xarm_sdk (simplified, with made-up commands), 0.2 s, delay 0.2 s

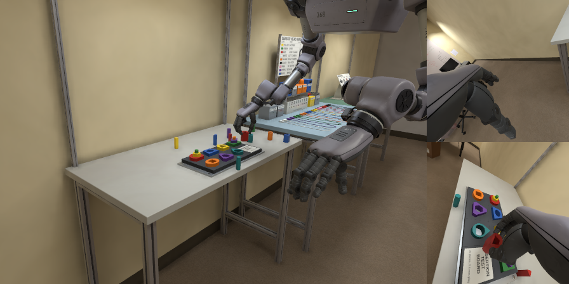R 151 -375 967, 0 0 -100, 98 -20 0, 29, tips 15 25 124, 23 70 125, 5 69 125, -12 42 56, -28 39 51. L 493 357 1074, 12 3 -99, -98 18 -11, 96, tips 15 12 123, 26 -105 124, 5 -106 125, -16 -106 122, -40 -102 103. Base. Camera 942 713 1340, -47 -83 -31, -87 49 2
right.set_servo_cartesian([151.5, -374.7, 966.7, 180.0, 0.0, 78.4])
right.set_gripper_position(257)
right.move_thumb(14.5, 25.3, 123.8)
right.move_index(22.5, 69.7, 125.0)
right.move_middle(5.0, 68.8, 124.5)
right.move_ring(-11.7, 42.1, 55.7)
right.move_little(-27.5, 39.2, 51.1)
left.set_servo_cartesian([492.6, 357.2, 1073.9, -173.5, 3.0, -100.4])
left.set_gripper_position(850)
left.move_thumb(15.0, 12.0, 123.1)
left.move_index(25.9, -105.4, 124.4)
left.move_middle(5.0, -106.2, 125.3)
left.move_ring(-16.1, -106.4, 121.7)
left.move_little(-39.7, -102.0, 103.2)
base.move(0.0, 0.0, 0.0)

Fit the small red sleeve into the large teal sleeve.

right.set_servo_cartesian([195.2, -353.4, 961.9, 180.0, 0.1, 105.6])
right.set_gripper_position(128)
right.move_thumb(18.0, 50.8, 115.1)
right.move_index(21.6, 55.3, 121.0)
right.move_middle(5.0, 55.4, 119.6)
right.move_ring(-11.6, 42.1, 55.6)
right.move_little(-27.3, 39.3, 51.1)
left.set_servo_cartesian([492.7, 357.2, 1074.1, -173.5, 3.0, -100.4])
base.move(0.2, -0.1, 0.0)
